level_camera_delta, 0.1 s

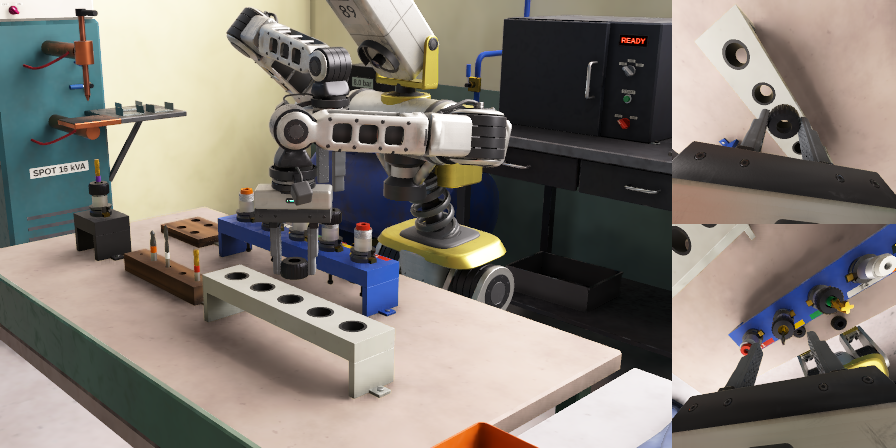R -10 345 1475, 0 100 0, -38 0 93, 63. L -62 406 1171, 0 100 0, -100 0 4, 40. Base. Camera 561, 0 28 96, 100 0 0

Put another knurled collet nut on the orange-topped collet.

R511493513497491502500 L516489538500481500460
